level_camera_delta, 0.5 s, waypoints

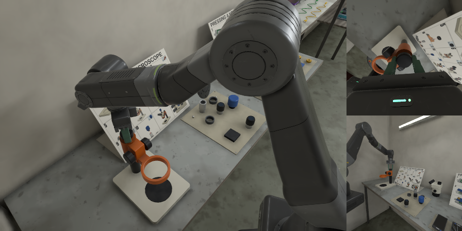R -163 550 463, 1 100 0, -27 0 96, 41. Base. Camera 1564, -2 72 70, 100 3 0

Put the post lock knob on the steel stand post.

R500502500500635500490 B500500500
